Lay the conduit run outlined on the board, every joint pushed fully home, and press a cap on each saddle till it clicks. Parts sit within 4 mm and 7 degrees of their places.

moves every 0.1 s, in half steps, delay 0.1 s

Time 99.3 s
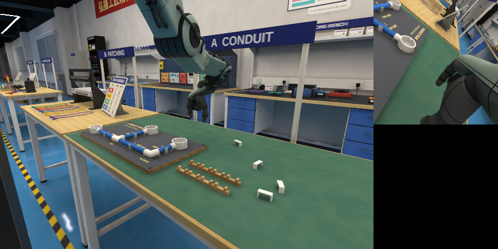C516 R509556490502600507438495578050t519509648i520603650m508552589r487549579e492480392

hold
Re501492502
hold
hold
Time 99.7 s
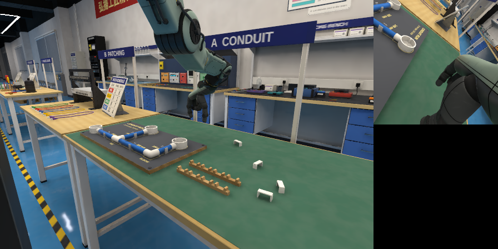C516 R509556491502600507438495578050t519509648i520603650m508552589r487549579e492478392

hold
hold
R516500492503500496500
R534500483505502493500
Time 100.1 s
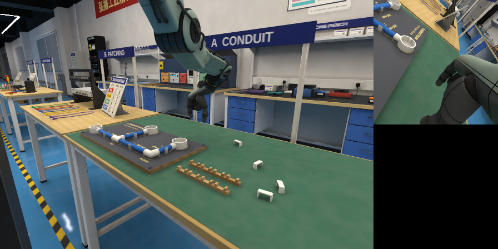C516 R510556490502600508438495578050t519509648i520603650m508552589r487549579e492478392

R557502471510504488500
R574504460515506481500
R588506448517508476500
R595508440516508474500
